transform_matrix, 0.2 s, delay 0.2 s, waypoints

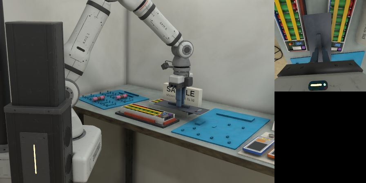R 265 -434 884, 0 -1 -100, 82 -57 1, 13. Camera -1035 -352 1257, 97 7 -25, 8 -100 1
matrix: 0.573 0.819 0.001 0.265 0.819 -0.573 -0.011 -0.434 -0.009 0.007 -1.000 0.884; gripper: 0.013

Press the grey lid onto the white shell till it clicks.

matrix: 0.552 0.834 -0.003 0.255 0.834 -0.552 -0.002 -0.326 -0.003 -0.002 -1.000 0.890; gripper: 0.000
